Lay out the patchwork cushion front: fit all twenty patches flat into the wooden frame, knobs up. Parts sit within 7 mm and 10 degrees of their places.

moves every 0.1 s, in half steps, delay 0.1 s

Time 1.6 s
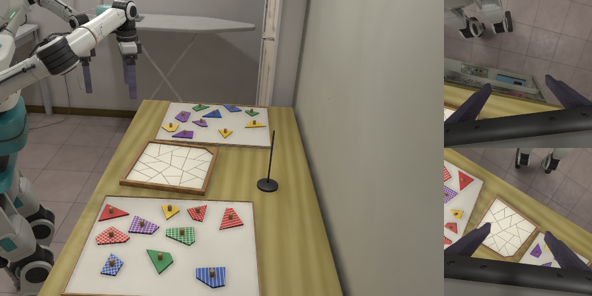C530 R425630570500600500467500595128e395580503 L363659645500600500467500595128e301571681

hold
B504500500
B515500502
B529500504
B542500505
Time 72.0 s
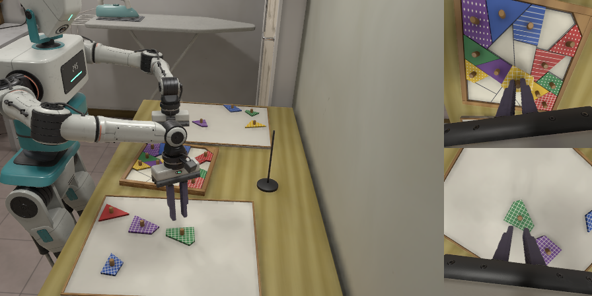C530 R476691474505599490411500454024e403607457 L461690555501599488599500513012e434625635

R511504477498500498500 L504506479498508500500
R505502493
L500500498
R500500500
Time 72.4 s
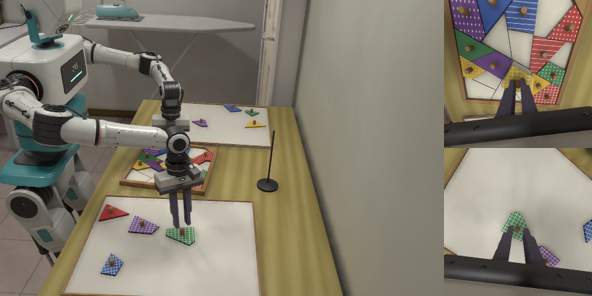C530 R478692469505599490411500454024e404608458 L462691551500599487600500507012e433626629

hold
R500506500 L500510500
R500520500 L500530500
R500530500 L498538500
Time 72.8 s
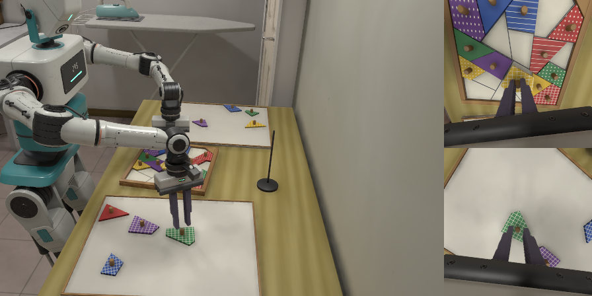C530 R478693469506599489411500454024e404609458 L461693551501599487600500507012e433627629

R500534500 L500532500
R500528500 L500518502
R500518500 L500510502
R500510502 L503506503
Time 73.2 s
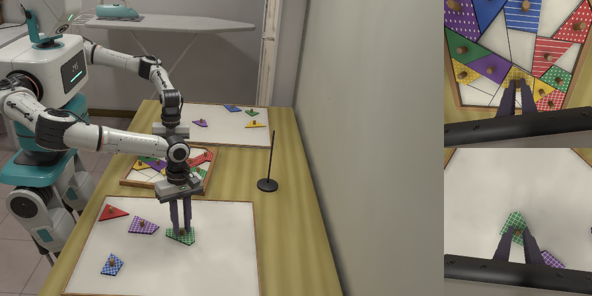C530 R478699469505599489411500454024e404611458 L461699551501599487600500507012e433630629

hold
R500500500
hold
hold
R500500500500500500476 L500500500500500500512
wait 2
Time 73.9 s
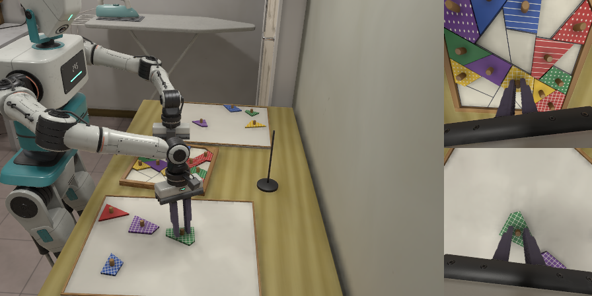C530 R478700469506599489411500454024e405612458 L462699551501599487600500507012e433631629

hold
hold
hold
R500492500 L500492500
R500476500 L500478500
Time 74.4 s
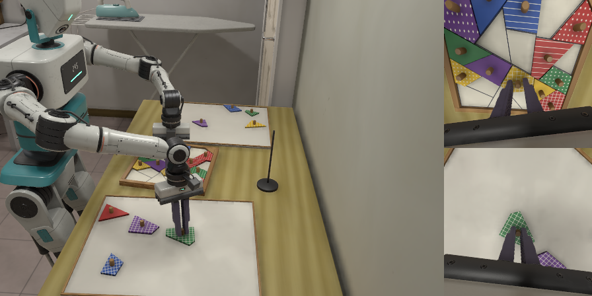C530 R478700469506599489411500454012e405612458 L462699551501599487600500507024e433631629

R500458508500498500500 L501462506
R500446520500494500500 L502452518
R502450545500486500500 L509458539e506472536
R504470573500476500500e514476517 L514474564
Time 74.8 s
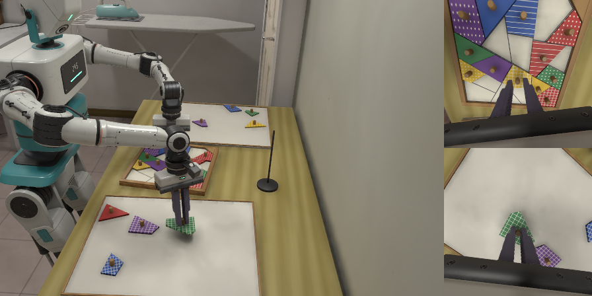C530 R478691472506599490413500451012e404609458 L462691554501599487600500507024e433627631

R506488601498468500500 L519490588
R507496623500462502500 L524498607
R505500634500458502500 L525500615
R505502634502458500500 L526500617
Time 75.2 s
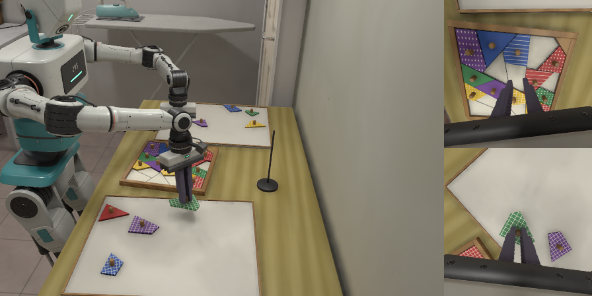C530 R480688495508599491428499430012e409605464 L467688574501599487600500507024e433625647

R505500636502458500500 L526500617
R505500636502456500500 L526500617e472492578
R505500636500456500500e539496573 L526500617502498500500
R505500634500458500500 L526500617
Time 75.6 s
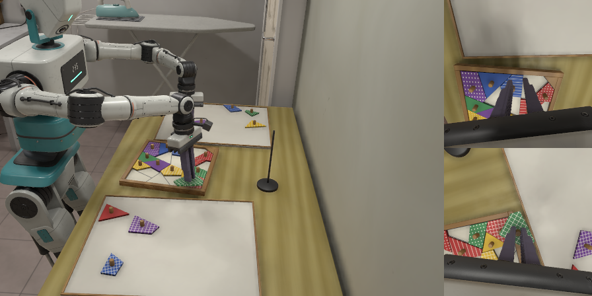C530 R480688525511599494455500411012e418605477 L472688600501599487600500508024e427625667

R505500634502458500500 L526500617
R505502634502456500500 L528502617
R507500634502456500500 L528502617
R505504636500458500500 L526506617
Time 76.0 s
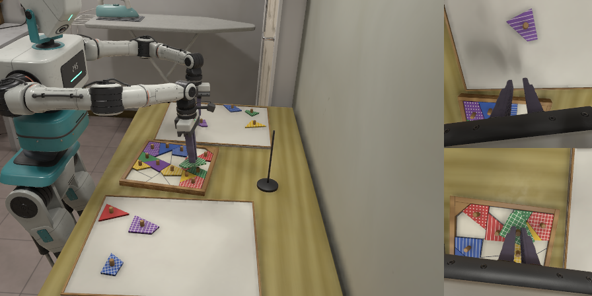C530 R481688555511599498487500401012e426606496 L478688626501599487600500508024e419624680

R503508626500460498500 L524510609
R504512612502464498500 L521512596e480496523
R504510583502474498500 L516512572e487494515
R504510554502484500500 L510510547
